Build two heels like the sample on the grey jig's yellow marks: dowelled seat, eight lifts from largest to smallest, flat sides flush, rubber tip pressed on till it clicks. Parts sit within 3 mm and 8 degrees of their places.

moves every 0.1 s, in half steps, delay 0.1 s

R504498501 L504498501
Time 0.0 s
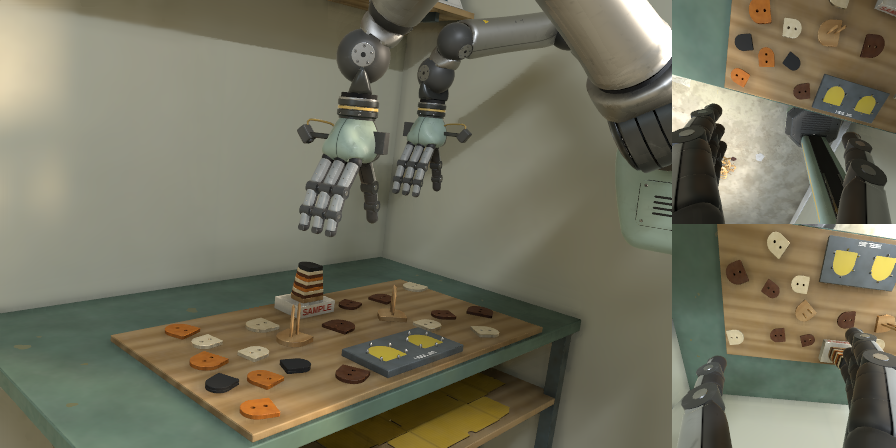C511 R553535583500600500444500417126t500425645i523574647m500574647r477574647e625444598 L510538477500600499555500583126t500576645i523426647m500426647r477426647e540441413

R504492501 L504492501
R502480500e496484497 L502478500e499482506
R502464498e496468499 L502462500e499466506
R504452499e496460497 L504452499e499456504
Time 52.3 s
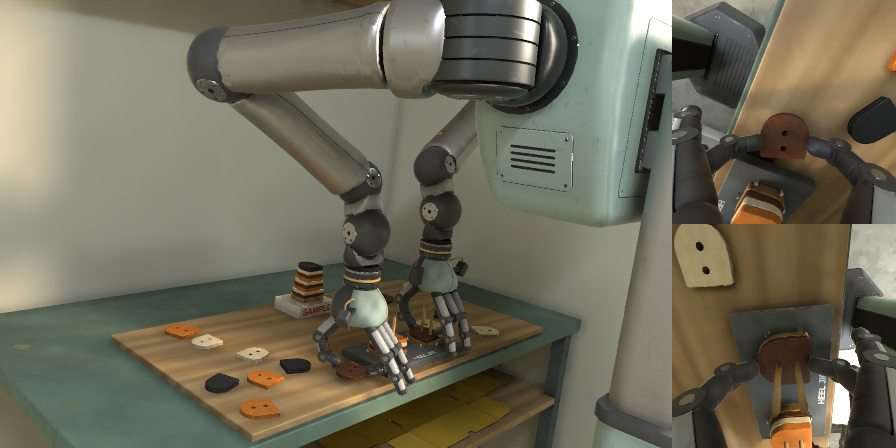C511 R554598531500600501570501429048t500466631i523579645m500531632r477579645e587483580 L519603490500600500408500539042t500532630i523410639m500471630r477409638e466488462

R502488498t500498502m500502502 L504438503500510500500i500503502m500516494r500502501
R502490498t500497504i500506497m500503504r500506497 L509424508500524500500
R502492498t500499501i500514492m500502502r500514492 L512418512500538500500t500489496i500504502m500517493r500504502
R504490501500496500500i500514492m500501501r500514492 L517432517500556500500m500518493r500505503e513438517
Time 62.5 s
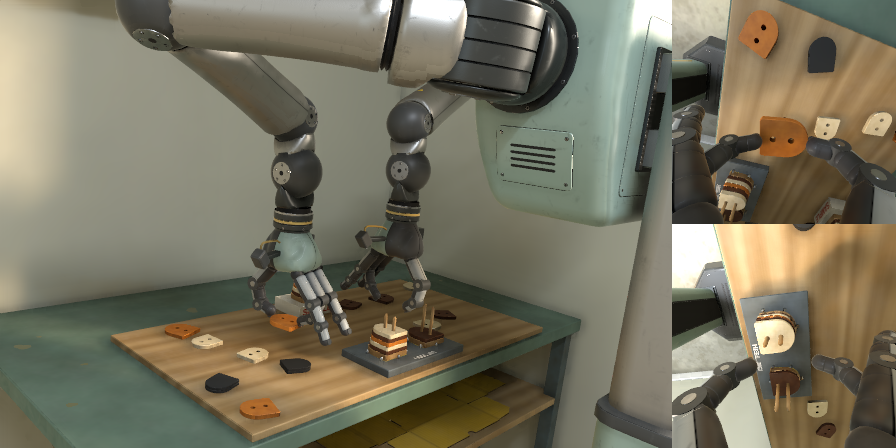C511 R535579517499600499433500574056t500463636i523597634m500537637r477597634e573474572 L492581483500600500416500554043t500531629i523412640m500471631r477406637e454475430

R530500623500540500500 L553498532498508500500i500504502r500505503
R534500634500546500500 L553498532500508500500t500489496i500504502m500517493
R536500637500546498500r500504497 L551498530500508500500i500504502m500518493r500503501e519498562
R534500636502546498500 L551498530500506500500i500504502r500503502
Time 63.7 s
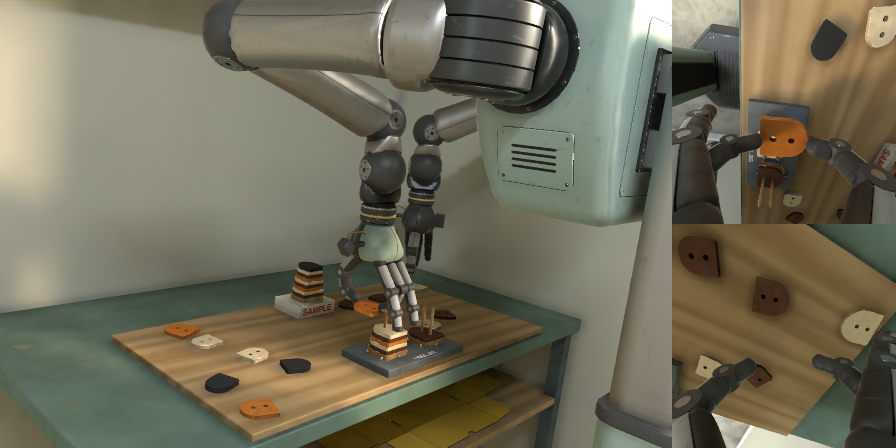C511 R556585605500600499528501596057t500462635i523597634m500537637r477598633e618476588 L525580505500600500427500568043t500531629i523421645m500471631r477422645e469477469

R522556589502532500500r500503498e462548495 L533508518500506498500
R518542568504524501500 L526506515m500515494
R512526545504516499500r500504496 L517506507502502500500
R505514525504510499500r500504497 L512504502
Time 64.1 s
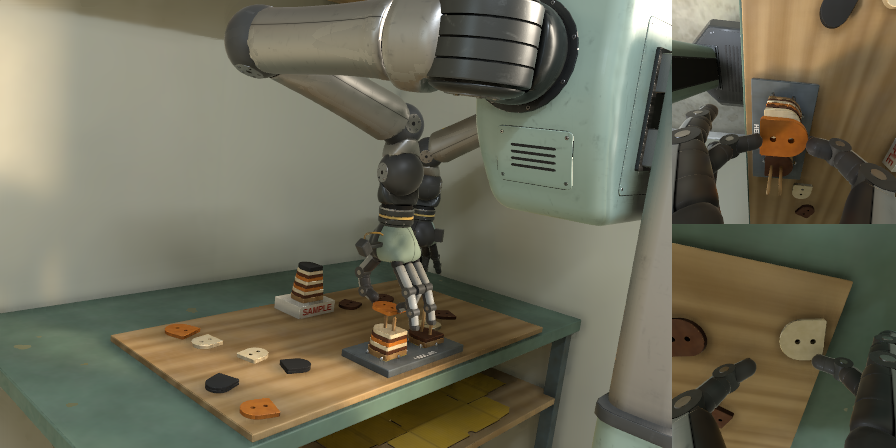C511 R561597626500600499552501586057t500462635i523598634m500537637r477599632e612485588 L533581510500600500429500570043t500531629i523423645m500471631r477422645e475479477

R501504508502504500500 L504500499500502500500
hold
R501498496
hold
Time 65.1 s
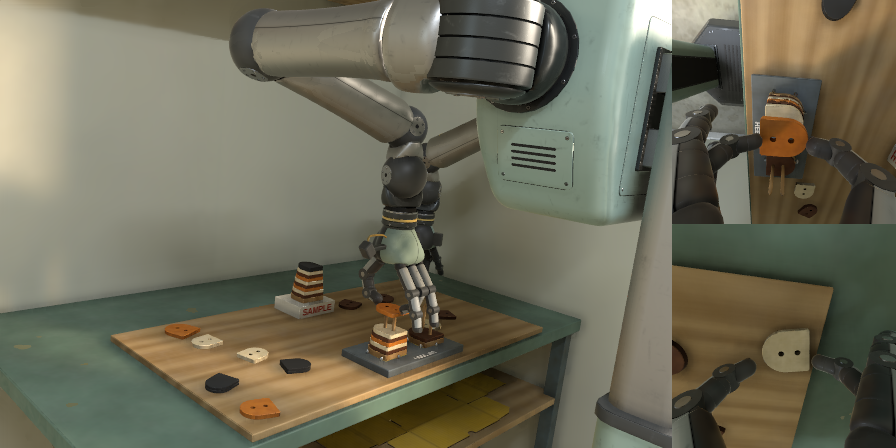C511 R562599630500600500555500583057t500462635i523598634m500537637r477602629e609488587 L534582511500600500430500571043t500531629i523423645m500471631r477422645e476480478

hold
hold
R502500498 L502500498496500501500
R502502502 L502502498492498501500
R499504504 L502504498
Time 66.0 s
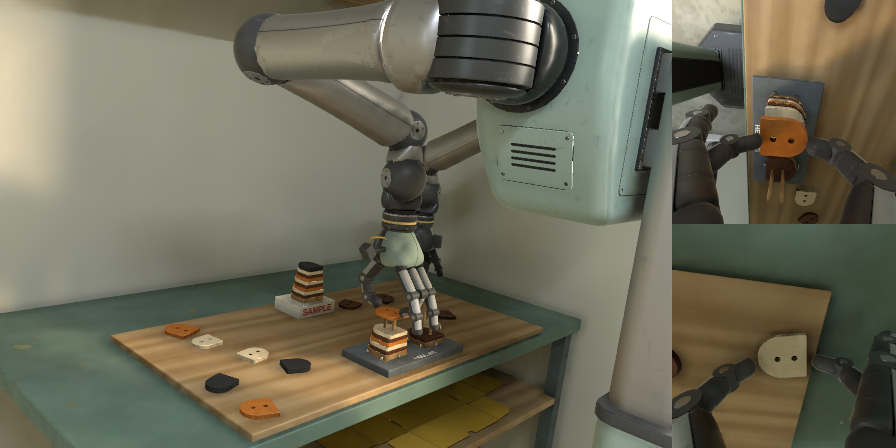C511 R562602631500600500555500583057t500462635i523598634m500537637r477602629e608489586 L534584511500600496429503571043t500531629i523423645m500471631r477422645e477481479

R500506498 L500522498
Rm500496496 L500520498
Rt500501502m500498500 L500516498t500493497m500512496
Rt500501504i500503497m500495500r500497503 Lt500497499m500504499
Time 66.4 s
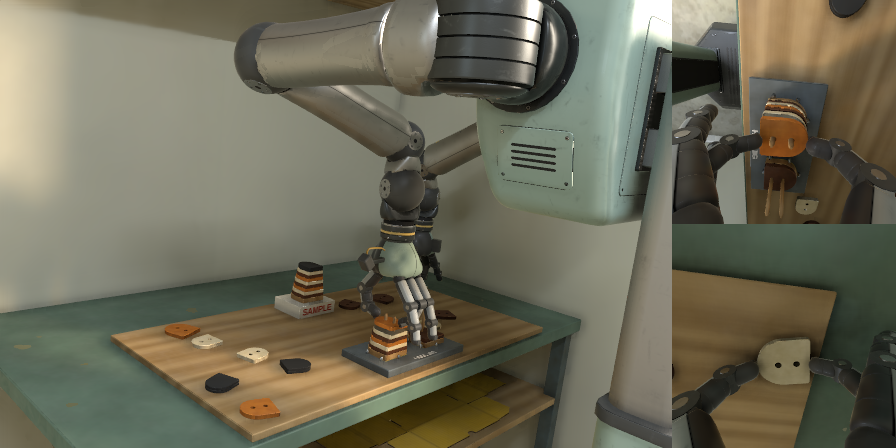C511 R561604631500600500555500583049t500466629i523598634m500532631r477602629e607491586 L534589511500600496429503571043t500531629i523423645m500471631r477422645e478484479

Ri500502498m500494498r500495504 Lt500501500m500499500
Rt500502501i500501499 L500494498
R501500496 L500490498
R501496496t500503499i500502498m500496498r500497503 L500484498t500501500i500494497m500499500r500494497e498486500
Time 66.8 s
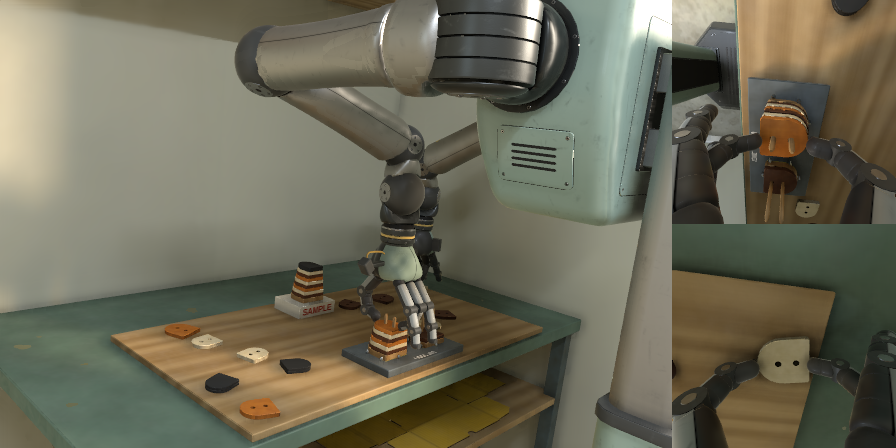C511 R561603631500600500555500583047t500466632i523596635m500531631r477598633e607491586 L534589511500600496429503571043t500532629i523423645m500470631r477422645e478485479

R501492496 L498478498t500504502i500485492m500496502r500485492e498478500
R501484496t500504497m500495499r500497502 L496462497t500505504i500485492m500495504r500483491
R501474496m500495499r500500499 L491450496500496500500t500504503i500483489m500496503r500487492
R500454490500502500500t500505497i500503497m500494499r500500499 L472458499500482500500i500488492r500489492
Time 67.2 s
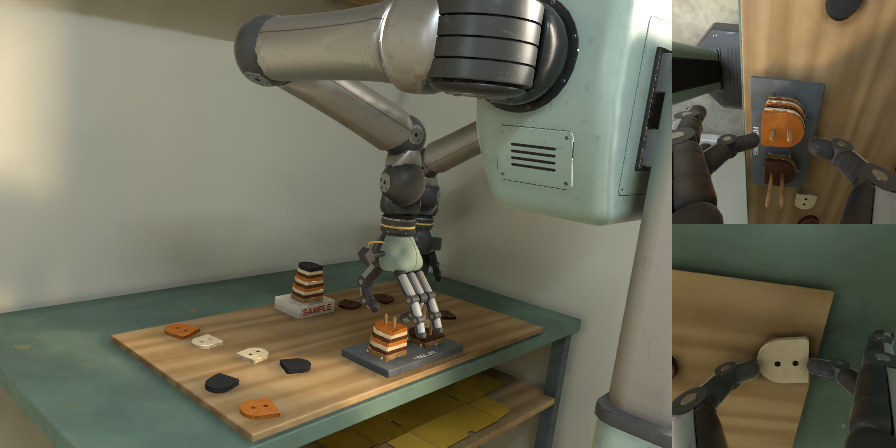C511 R562602631500600500555500583047t500466632i523594637m500530630r477595636e607490586 L534584511500600496429503571050t500535631i523411639m500467633r477409638e477480479

R498434479500508500500i500503498m500492498r500497502 L449470503500468500500i500492494r500495496
R496422457500520500500 L420486506500452502500i500496497
R495418430500534500500t500506498i500502498m500490497 L393496509502436502500r500496496
R492432401500550500500t500507497m500489496r500495503 L372498511502422502500
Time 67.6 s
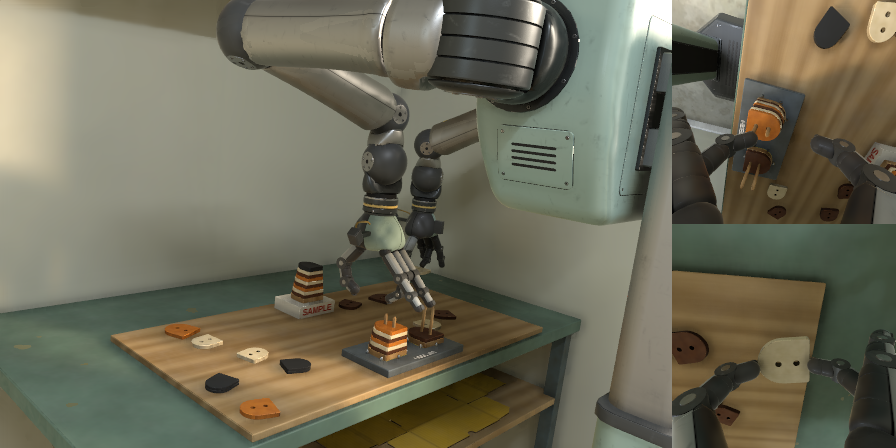C511 R561589627500600500561500579047t500466630i523594636m500531631r477593637e615481588 L523578512500600496415502552054t500537633i523399631m500465635r477400632e471476471

R490450376500562500500i500499501m500488496r500495503 L359500513502414502500i500498498r500497497
R489474362498568500500t500508497i500495503m500487496r500495503 L355508514502414502500
R488490353498572500500 L355520514502414502500e477512457
R489500350498574500500t500509497m500485495r500496502 L355540514502414502500
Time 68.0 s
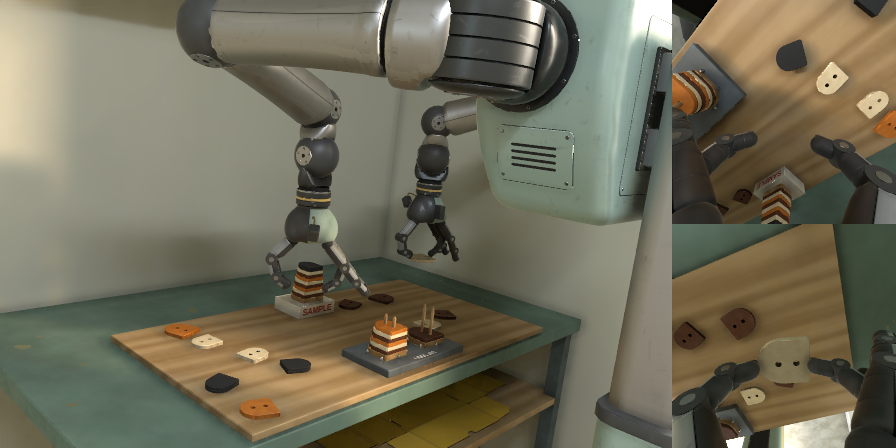C511 R559578602499600501589500545047t500466630i523594637m500531631r477588640e626478589 L493578515501600498400500492054t500537633i523399631m500465635r477401632e462478456

R489500352498576500500t500510496i500495503r500496502 L355556512502414502500r500496496
R489500350498576500500i500493504m500484494r500496502e453510500 L364566512502418502500
R489498352498574500500t500511495i500493504m500483493r500496502e436508496 L376566510502426502500
R488498355498572500500 L399556508504440503500
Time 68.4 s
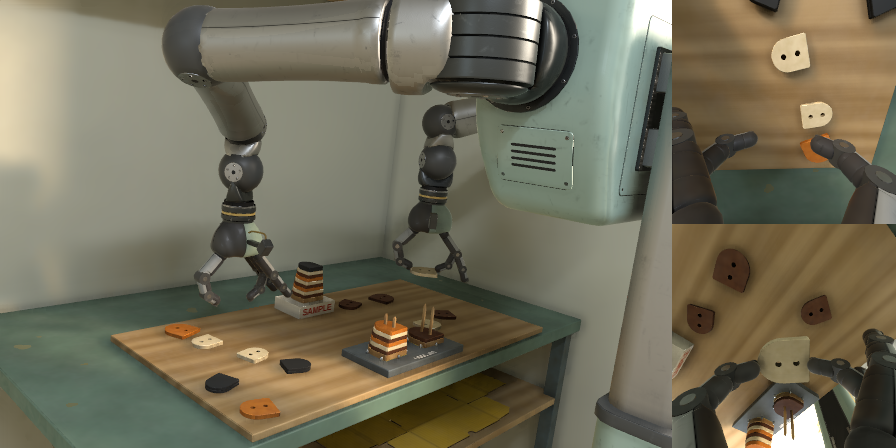C511 R557578570500600501600500490047t500466630i523586641m500531631r477583642e622481589 L462590518501600498426500433053t500537633i523399631m500465635r477400632e460486452

R490500364498568500500i500495502m500482493r500496502e404480489 L424542506503454505500
R495500385498558500500e405470485 L452528505502470502500
R497500408498548500500e417476479 L473516503502482502500
R498506433498536500500i500498501r500498501e437492480 L489506502
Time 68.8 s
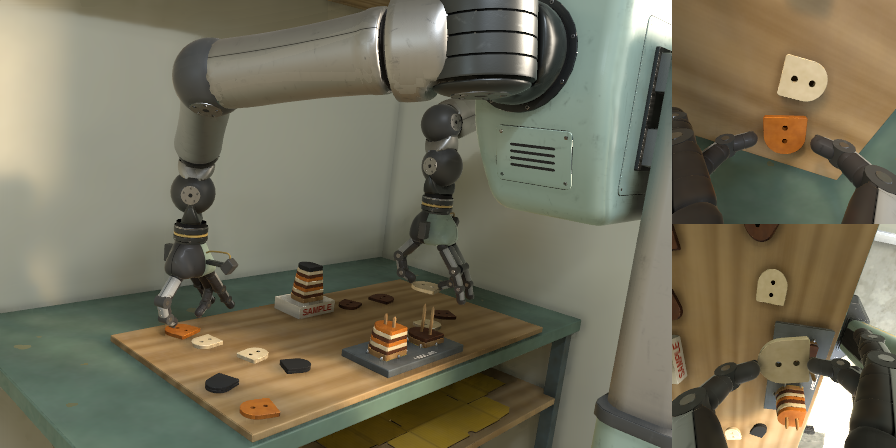C511 R554578541500600501583501444047t500466630i523580644m500531631r477580644e603478586 L444600520501600500456500410053t500537633i523399631m500465635r477400632e463494456

R499506459500522500500 L500500502
R500506478498512500500 L502498500500500500500
hold
hold
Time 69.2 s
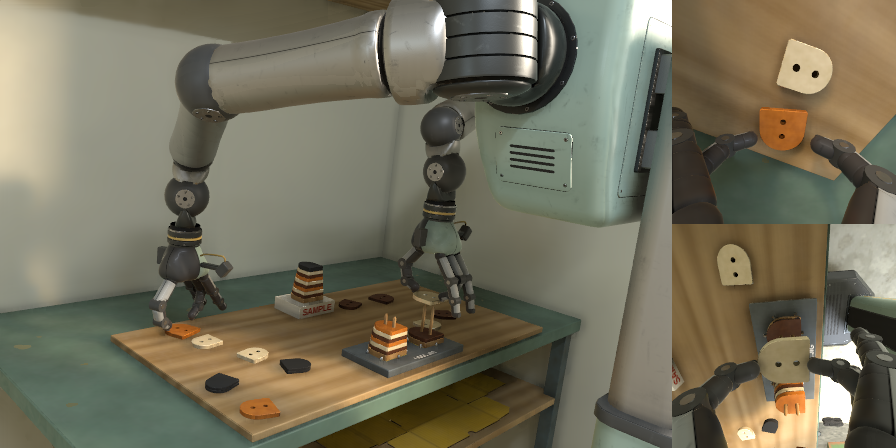C511 R554580531500600500571500429047t500466630i523578645m500531631r477578645e593478583 L442601520500600500459500409053t500537633i523399631m500465635r477400632e464495457

hold
hold
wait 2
R502500500 L504498499
R504500501
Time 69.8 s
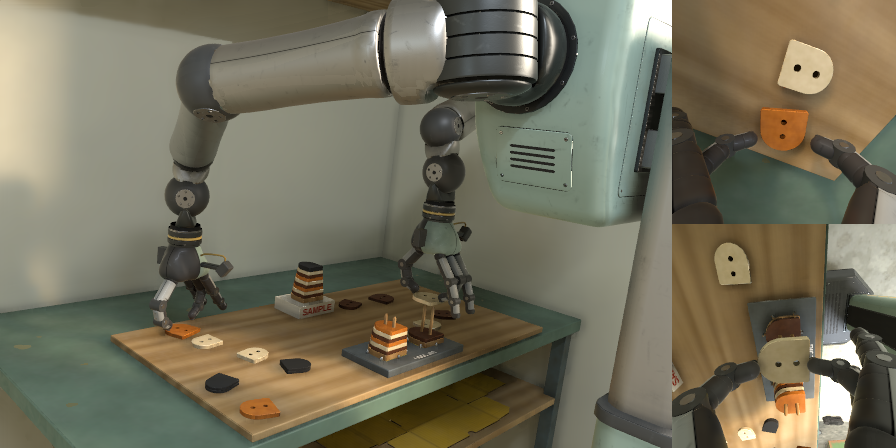C511 R554580531500600500570500429047t500466630i523578645m500531631r477578645e594478583 L442601520500600500459500409053t500537633i523399631m500465635r477400632e464495457

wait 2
L502498498
hold
R502502498 L504500499
R502506498502500500500 L506506499500502500500
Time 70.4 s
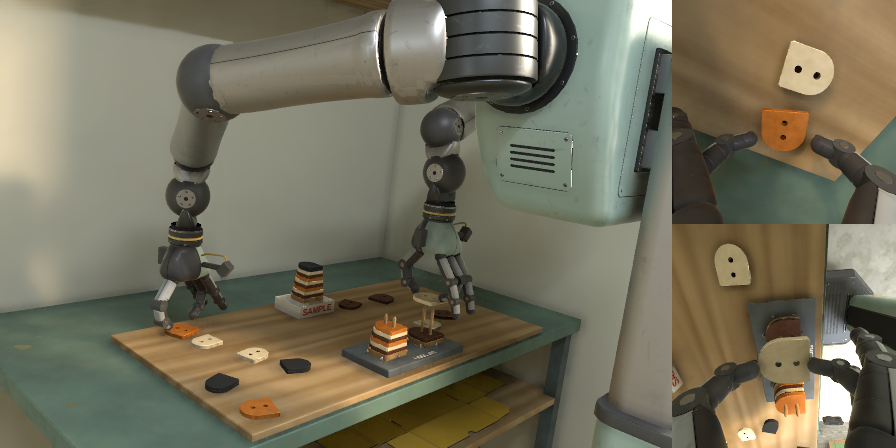C511 R554580531500600500571500429047t500466630i523578645m500531631r477578645e594478583 L442601520500600500459500409053t500537633i523399631m500465635r477400632e464495457

R502508498 L506514499
R502510498 L504518499
R502512498 L502516498t500496496i500498498m500503496r500497497
R502512498 L502508498t500495496m500505496
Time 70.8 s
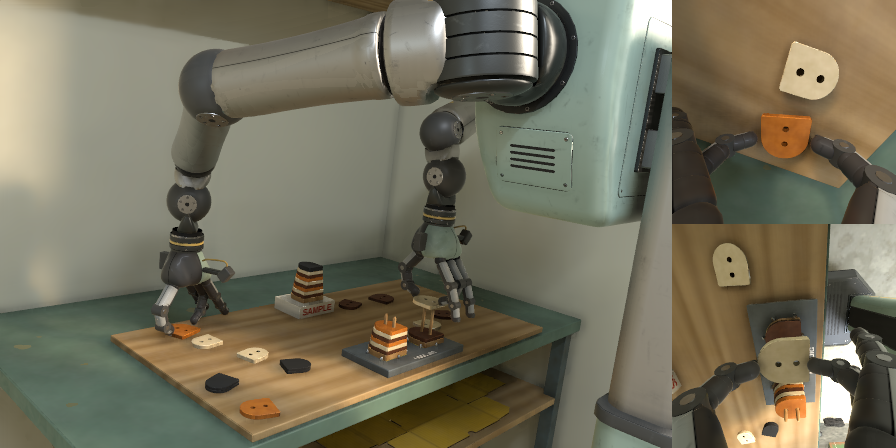C511 R554582531500600500570500429047t500466630i523578645m500531631r477578645e593480583 L443604520500600500458500409053t500537633i523399631m500465635r477400632e465496458

R502516498
R502526498 L502498498t500500502i500498498m500502500r500497497
R502536498 Lt500499502i500500499m500505499r500498499
R502544498 Li500501501r500499500
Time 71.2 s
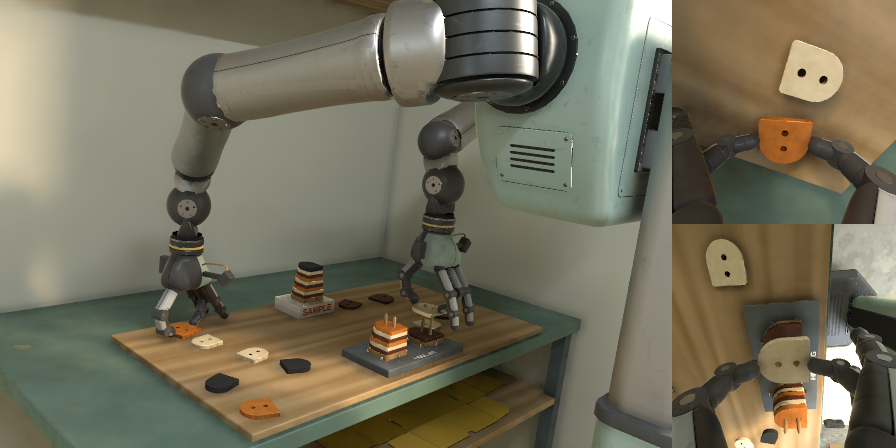C511 R554587531500600500571500429047t500466630i523578645m500531631r477578645e593483583 L443605520500600500458500409048t500534630i523399631m500468632r477401632e465497459

R502540498 Lt500497500i500501501m500505498
R502530500 Lt500497499r500502501
R500516500t500506498m500491497 L502496498
R500502498t500501500m500499500 L502492498i500501500
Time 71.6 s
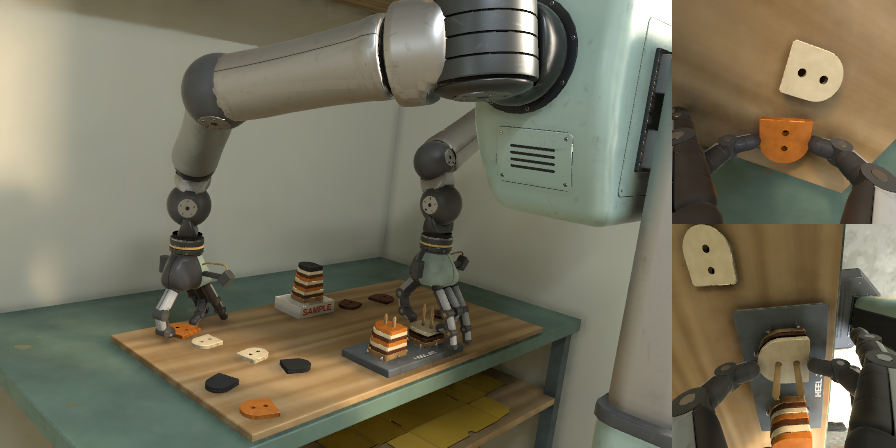C511 R554595531500600500570500429047t500466630i523578645m500531631r477578645e593489582 L443605520500600500458500409047t500534631i523401633m500469631r477402633e465497459

R502494498t500499501m500501500 L502486498
R502490498 L503480496t500496497i500501500m500505498
R502484498t500499502m500502500 L505466497i500504503m500506498r500496497
R502478498t500495506i500511494m500506505r500511494 L510446500t500495497m500507498r500497498
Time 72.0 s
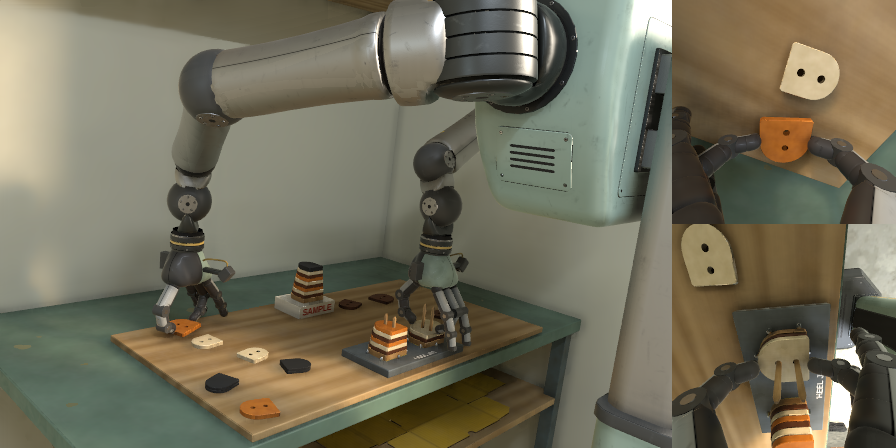C511 R554595531500600500571500429048t500466631i523578645m500531631r477578645e593489582 L443602520500600500458500409045t500533630i523403633m500470631r477407637e464496458

R500466498t500501500i500525484m500499499r500525484e498472502 L524428500500502500500i500504503e488456490
R500446498t500502497m500497498r500523485 L544416502500504500500t500494498i500505503m500508498r500500499
R502430498t500507495i500511492m500490496r500511492 L564424504500506500500t500494497i500505503m500509497r500501501
R502418500t500503497i500505496m500499499r500505496 L586442506500508500500e498462502
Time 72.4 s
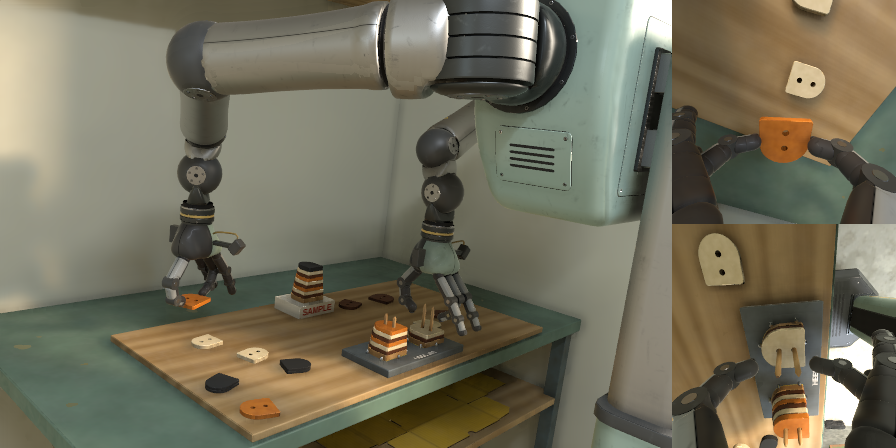C511 R554587531500600500571501429049t500465632i523598633m500532632r477598633e593483583 L448588521500600500457500410045t500533629i523408637m500470631r477405635e461487453

R497424504500498500500t500503497i500501499m500496498r500501499 L602464507498510498500t500493497i500504503m500511496r500505503e505466515
R492438513500496500500t500499500i500502498m500503500r500502498e510448500 L612484508498510498500t500492497i500504503m500512496r500503502e512482523
R482468531500494500500t500499500e511462498 L612498508500510498500e513492529
R468496551500490500500 L612498508500510500500t500491497i500504502m500513496r500498499e519486538
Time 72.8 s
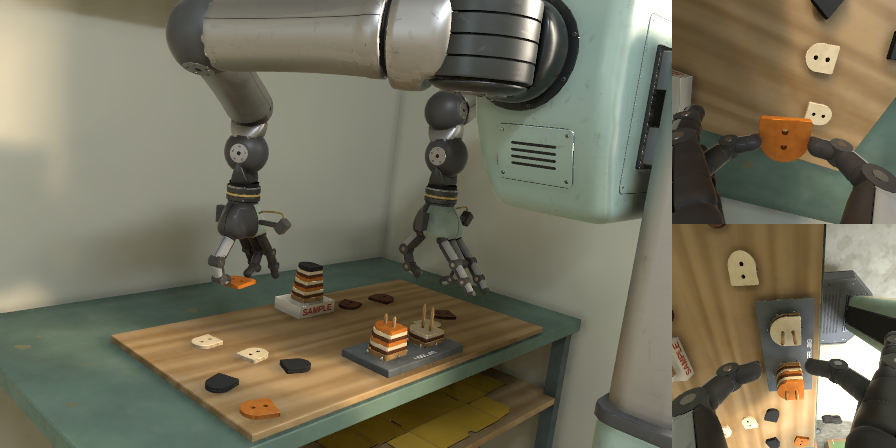C511 R553572532499600501572501430042t500469629i523601630m500528630r477602630e595471583 L469580522500600500451500413045t500533629i523413640m500470631r477410639e461480455

R454526571500486500500e508500503 L612498508498510500500m500514495r500498498e522494545
R443550589500482500500e500526502 L615500507498510498500t500490496i500503502m500515494r500498499e528504548
R434564604500480500500e490540500 L615500507500510498500i500504502m500516494r500501500
R434572606500478500500e475542493 L610498508500510498500t500489496i500504502m500517494r500504503
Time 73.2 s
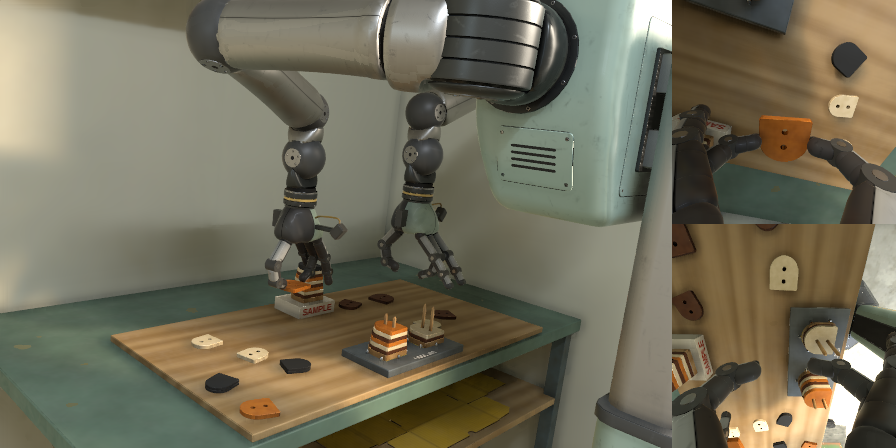C511 R543576547500600500578500438045t500468629i523602629m500531630r477603629e597471584 L494580524500600500444500417045t500533629i523416642m500470631r477410639e466479463

R434572604502478500500e460540487 L613498506500510498500
R437570598502480500500e451542479 L615498507500510500500i500503501r500504503
R446562584502482502500e453536477 L615498507500512500500m500517493r500499500e554488569
R457552565502486502500 L615500505500512498500e561484564
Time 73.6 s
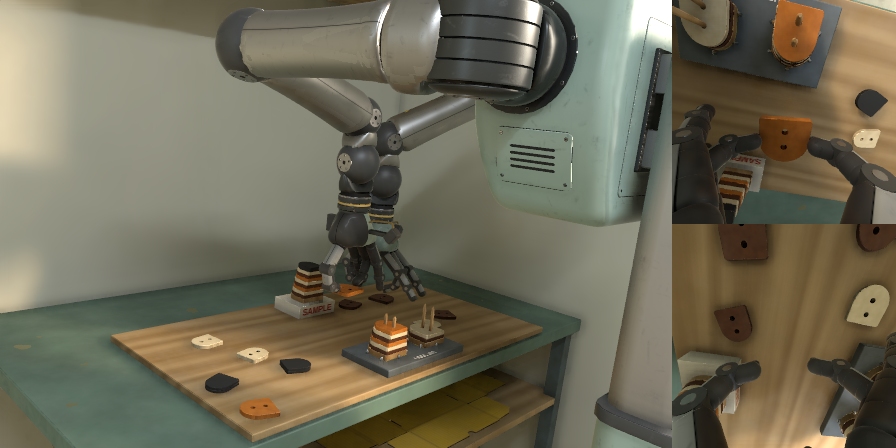C511 R529592571501600500587499451045t500468629i523602629m500531630r477603629e589480581 L518580527500600500438500422044t500533629i523421644m500470631r477413641e474480475

R469536547502490502500 L607498505500510500500
R480522529502494502500 L599502506500510500500
R490510512 L584504505500508498500
R496504501502498500500 L567506502500506498500
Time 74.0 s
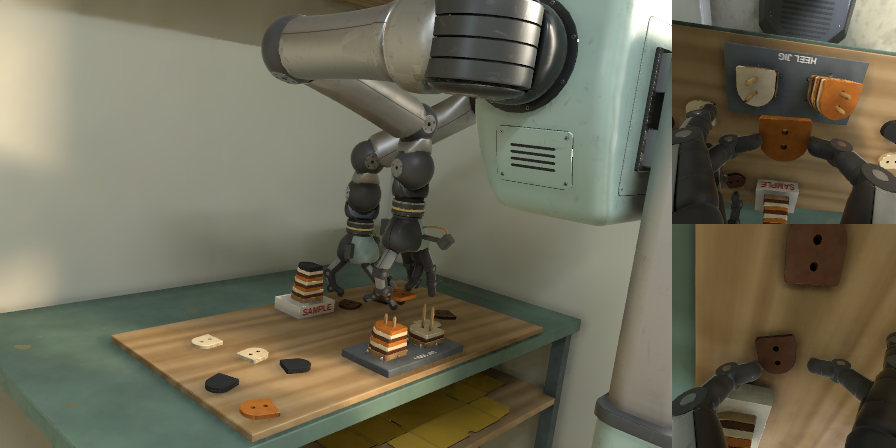C511 R521600582500600499591500458045t500468629i523602629m500531630r477603629e582485578 L542580529499600500431500427044t500533629i523422645m500470631r477413641e488480488

L549506499500504500500
L531504500500502500500
L516502499
hold
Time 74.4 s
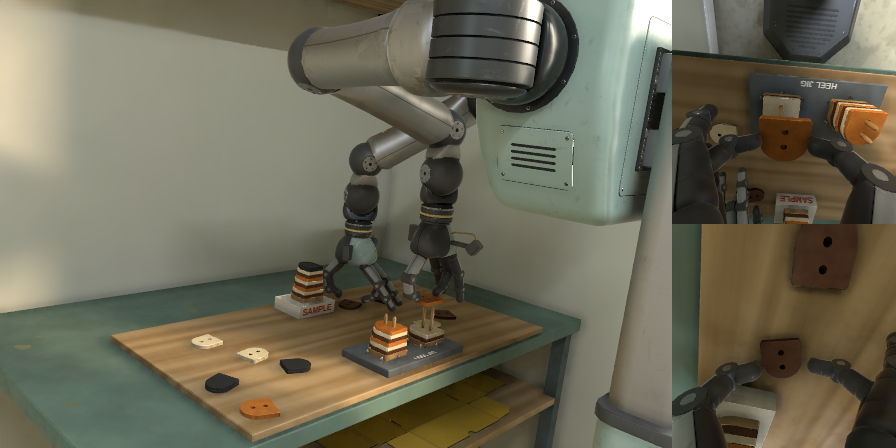C511 R521601583500600500591500459045t500468629i523602629m500531630r477603629e581486577 L553582530500600500429500429044t500533629i523422645m500470631r477413641e496482494

L500498498
hold
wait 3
L499498496
R501498496
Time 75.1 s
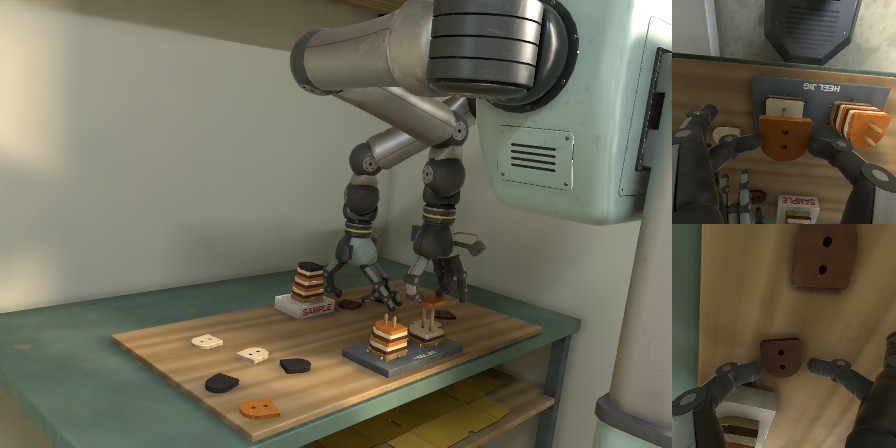C511 R521601583500600500591500459045t500468629i523602629m500531630r477603629e581486577 L554582530500600500429500430044t500533629i523422645m500470631r477413641e497482494

hold
hold
hold
L500500498502502502500
L503500496504502503500
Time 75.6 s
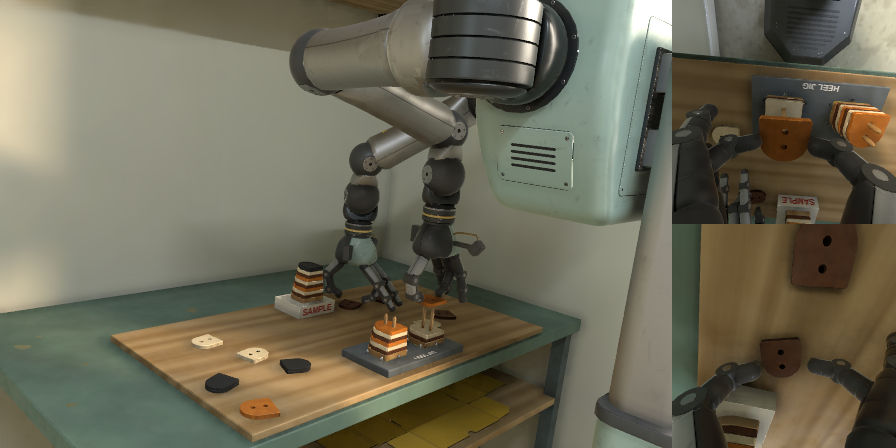C511 R521601583500600500591500459045t500468629i523602629m500531630r477603629e581486577 L554582530500600500429500430044t500533629i523422645m500470631r477413641e496482494

L505500497
L502502498502502500500
L500504498
L501508496
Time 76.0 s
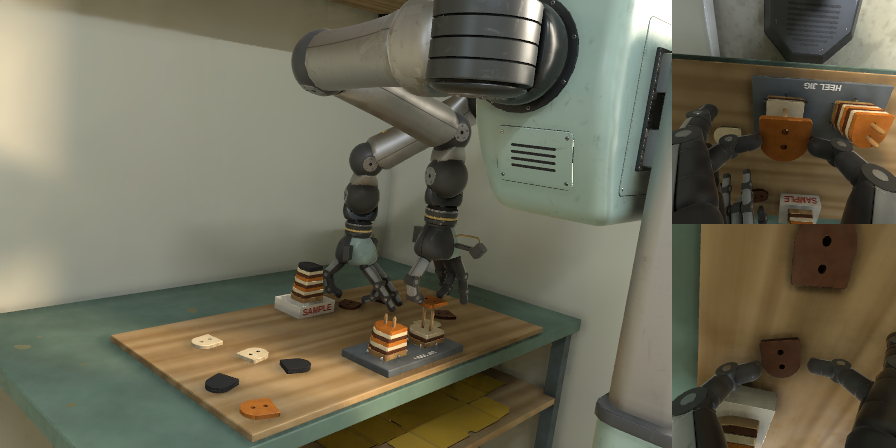C511 R521601583500600500591500459045t500468629i523602629m500531630r477603629e581486577 L554583530499600502428500431044t500533629i523422645m500470631r477413641e497482494

L501510496
L501512496
L500518498
L498526498
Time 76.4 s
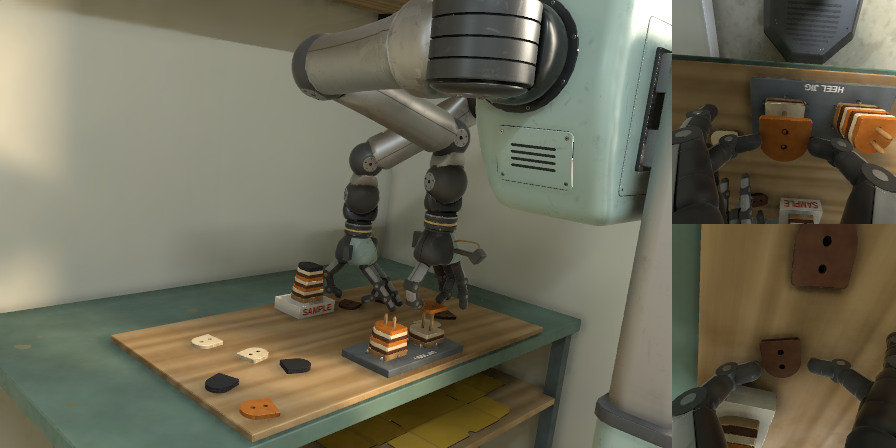C511 R521601583500600500591500459045t500468629i523602629m500531630r477603629e581486577 L554585530499600501428500431044t500533629i523422645m500470631r477413641e498484494

R500502500 L498534498
R500506500 L501538496
R500510498 L501530496e509516504
R500510498t500504500m500498500 L500518498t500492497m500513495r500499499
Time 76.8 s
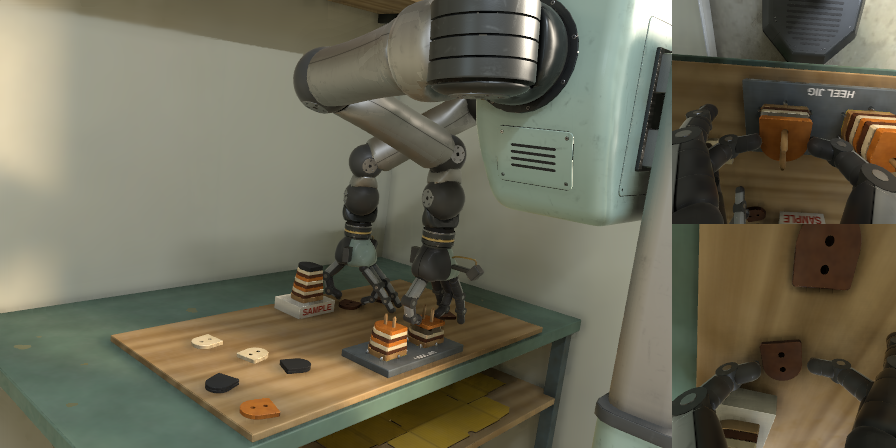C511 R521602583500600500591500459045t500468629i523602629m500531630r477603629e581487577 L554593530499600501428500431044t500533629i523422645m500470631r477413641e499489494

R500506498t500507500m500495500 L500506498t500497499m500505499
R500502498 Lt500500501m500499500r500499500
Rt500500499m500495500 L498494498t500501501r500498499
Rt500499500m500499500 L498488498t500501502
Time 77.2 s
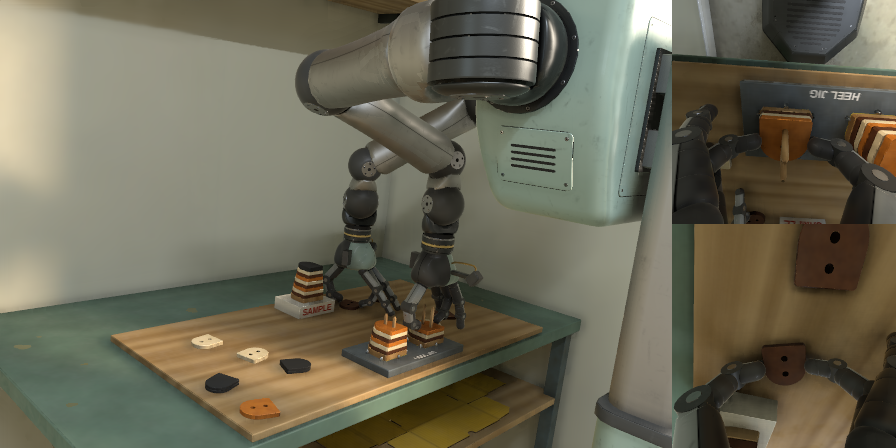C511 R520604583500600500591500459038t500472629i523602629m500528630r477603629e581488576 L554595530499600502428500431045t500533630i523422645m500470631r477414642e499490495

Rt500502499i500498502m500494498r500498502 L500482498t500504505i500493497m500495503r500495496
Ri500497503m500495498r500496503 L501476496t500502502i500484491m500497501r500493495
Rt500504499i500496504r500495504 L497456495t500501500i500484490r500488491
R500498498i500494505r500495504 L491438496t500499498i500485490
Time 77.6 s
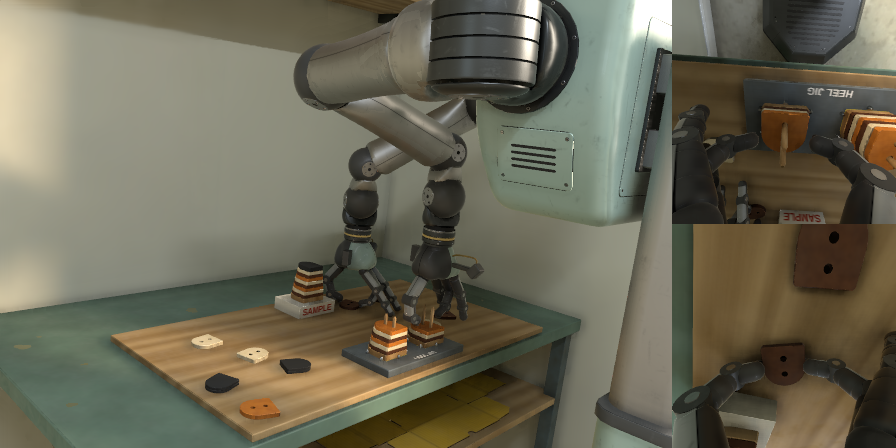C511 R521604583500600500591500459037t500472629i523601631m500526630r477600631e581488576 L554590529499600502428500431051t500535633i523412640m500467633r477411640e498488495

R500494498i500496503 L475436491500498500500i500490493r500493495
R500490498i500498501r500497502e496500499 L454442487i500493495r500496496e464440477
R501482496i500498501m500494499r500497502e500492500 L424460482498496500500t500500499i500496497r500496496e450438462
R501472496t500505498i500497502r500497503 L403480476498496500500i500498498e436458450
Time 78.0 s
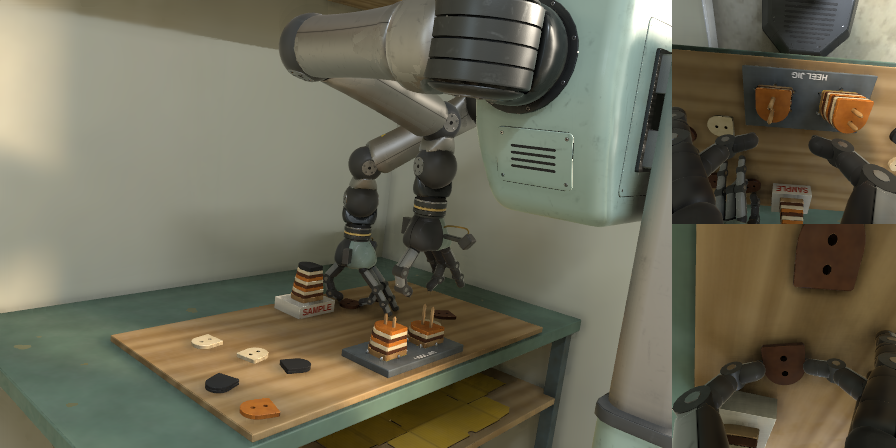C511 R521603583500600500591500459037t500472629i523596634m500527630r477595634e581487577 L546577528499600502429500430050t500534631i523399631m500467632r477402633e492477491

R499454492500504500500i500496503m500492498 L385494473500494500500
R501438484500510500500t500506498i500496503m500491497r500496503 L373498471500494500500i500499499r500498499
R506422467500522500500i500496503m500490496r500497502 L367500469498494500500i500497497
R512414447500538500500t500507497i500496503m500489495 L369502472500494500500
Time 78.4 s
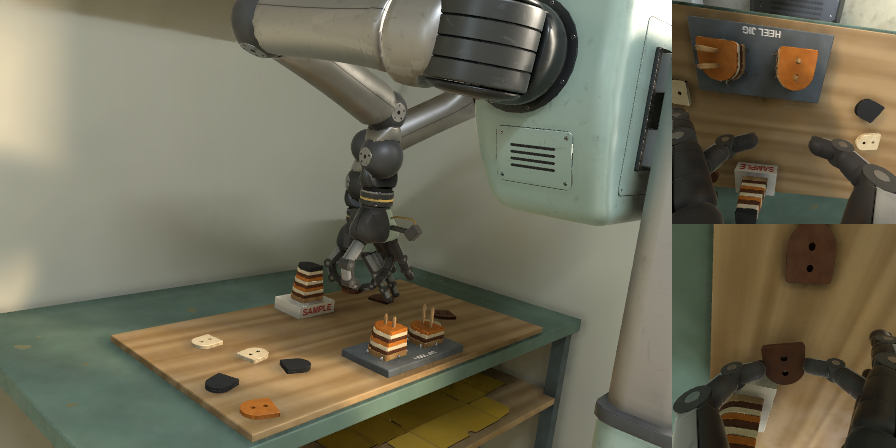C511 R521592581500600500589500454037t500472629i523592637m500527631r477592638e583481579 L520576523499600501432500427050t500534630i523400631m500467632r477397629e476471477

R516424426500556500500t500508497i500496503m500488495r500497502 L371514472500494500500
R519440408498570498500 L369528470500494500500
R521466396498578498500t500509496m500487494r500496502e500500502 L369548472500494500500
R522486390500584498500e487514496 L367564473500494502500
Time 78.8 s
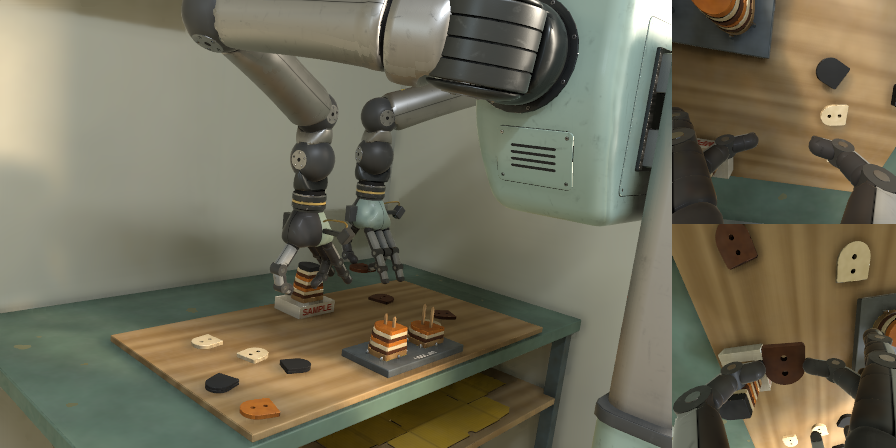C511 R524577564500600500560500420037t500472629i523588640m500527631r477589639e589475581 L491581517500600501435501424050t500534631i523400631m500467632r477397629e464472459

R523496388500584498500t500510496i500499501m500485494r500496502e477524492 L377570473500494502500
R523498388498584500500i500498501m500484493r500495503e470526488 L391566476500494502500
R523496388498584500500t500511495i500499501m500483492r500494503e461508483 L410554479
R524498393498582500500e454498475 L432540483502498502500
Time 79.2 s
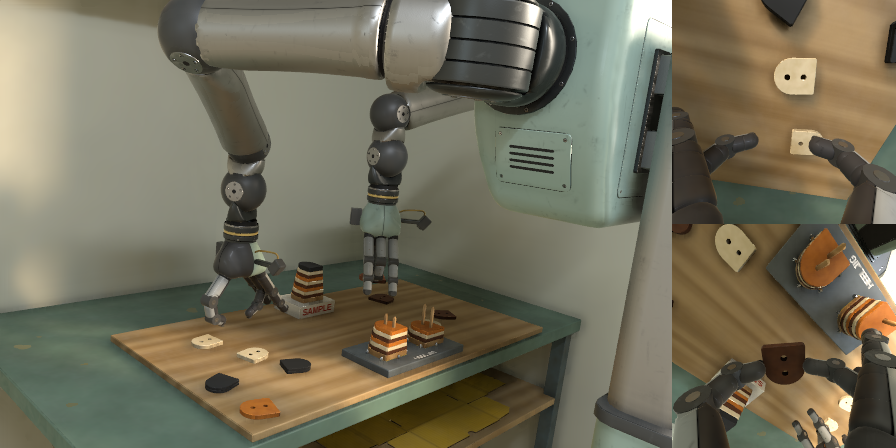C511 R529576540500600500500500400036t500472629i523586642m500527631r477584642e585479580 L465596511500600499439500421050t500534631i523400631m500467632r477397629e459480451

R522504400500578500500i500499500m500482492r500496502e447488470 L455528488
R521508406500572500500i500502499r500497501e442478461 L473516493500498500500
R520514422498562500500e450492464 L488508498500498500500e501510506
R515516442498548500500i500499501r500498501 Le502506502
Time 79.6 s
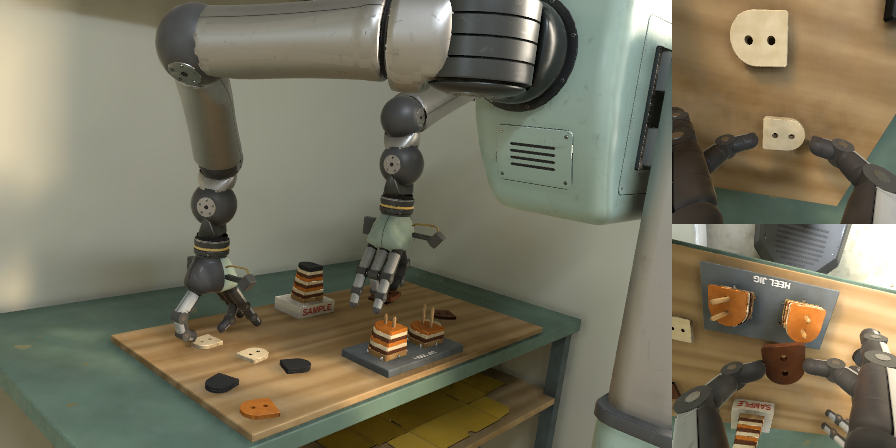C511 R534578518500600501447501415036t500472629i523587641m500526631r477579644e573476572 L455602509500600500440500420050t500534631i523400631m500467632r477397629e459484449

R512514459498532500500i500499500 L504496501
R509508475500520500500i500500499
R506504489
R503500494498502500500
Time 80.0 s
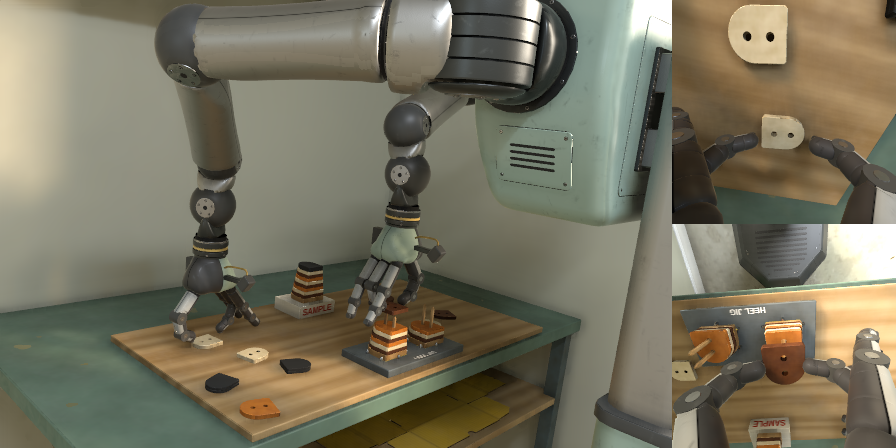C511 R535581510500600501429500430036t500472629i523584643m500526631r477578645e568479568 L455602509500600500440500420050t500534631i523400631m500467632r477397629e459484449

hold
R502498500500500500500
hold
hold
hold
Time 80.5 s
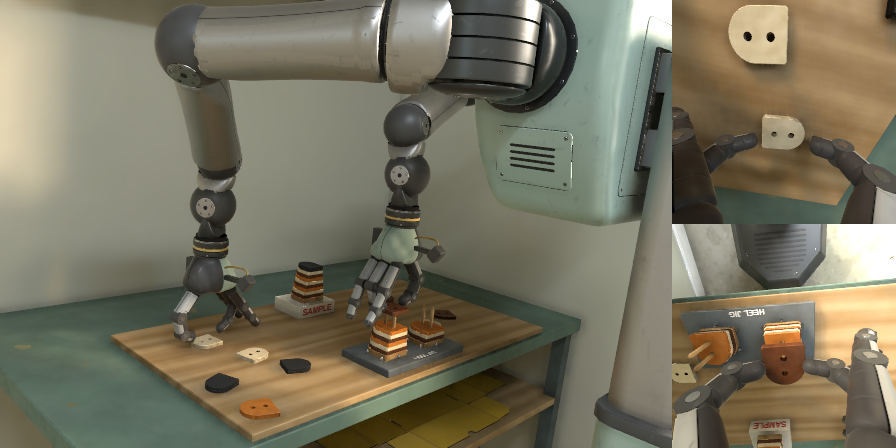C511 R535581510500600500429500430036t500472629i523584643m500526631r477578645e567479568 L455602509500600500440500420050t500534631i523400631m500467632r477397629e459484449

R504500501 L504498501
L506498501
hold
R504498501
L502498500
